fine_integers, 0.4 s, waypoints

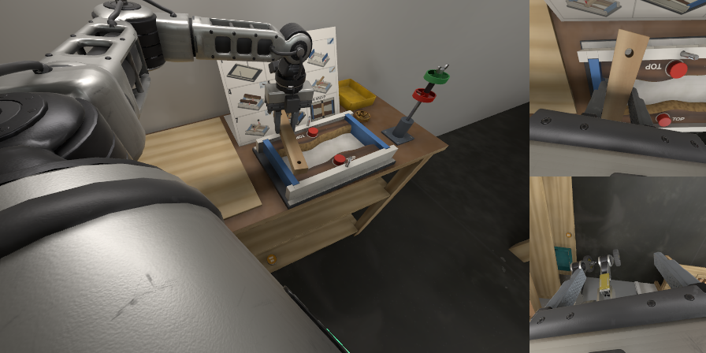R 371 -282 261, 0 0 -100, 0 -100 0, 110. L 460 342 122, -1 0 -100, 82 -57 -1, 33. Base. Head 45 52. Camera 93 54 486, 43 44 -79, 71 -70 0
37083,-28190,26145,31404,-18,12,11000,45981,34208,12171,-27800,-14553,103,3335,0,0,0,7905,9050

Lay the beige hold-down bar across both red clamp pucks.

36999,-28148,26130,31411,-17,6,11000,55198,29305,12971,-25779,-17994,23,0,-1,-2,-1,7902,9048
